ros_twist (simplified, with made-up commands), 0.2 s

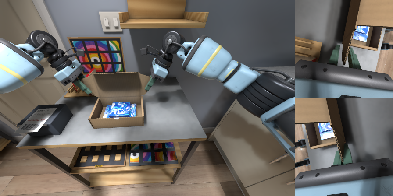R 645 -78 918, 5 45 -89, 100 -10 0, 2. L 668 186 918, -4 -44 -90, -100 9 -1, 24. Base. Camera 235 -13 1195, 76 -12 -64, -15 -99 0

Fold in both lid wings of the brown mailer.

right_twist: {linear: {x: 0.000, y: 0.000, z: 0.000}, angular: {x: 0.00, y: 0.00, z: 0.00}}
right_gripper: {position: 0.000}
left_twist: {linear: {x: 0.000, y: 0.000, z: 0.000}, angular: {x: 0.00, y: 0.00, z: 0.00}}
left_gripper: {position: 0.000}
cmd_vel: {linear: {x: 0.000, y: 0.000}, angular: {z: 0.00}}
